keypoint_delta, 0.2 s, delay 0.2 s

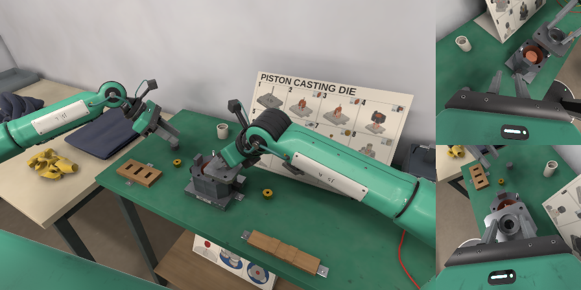R -20 471 544, -45 75 49, 73 0 68, 49. L -172 472 667, 68 73 0, 0 0 -100, 30. Base. Camera 622, -5 61 79, 100 9 0

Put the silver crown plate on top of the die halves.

R482502520505498507490499494 L500500500 B500500500
